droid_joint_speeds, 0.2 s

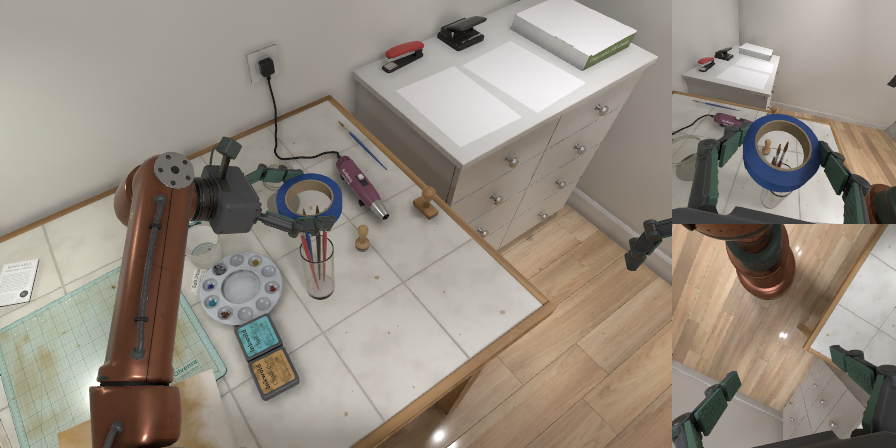R joints 107 39 -75 87 -74 93 -109, 510 23 1057, 0 0 -100, 0 100 0, 138. L joints 5 82 18 80 131 -75 119, 571 582 1026, 55 -67 -50, -77 -64 0, 108. Torso joints 339. Camera 91 428 1617, 59 14 -80, 20 -98 -2

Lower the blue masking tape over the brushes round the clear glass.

[0.00, 0.00, 0.00, 0.00, 0.00, 0.00, 0.00, 0.00, -0.18, -0.14, 0.02, 0.12, -0.06, 0.11, -0.10, 0.29, 0.000]
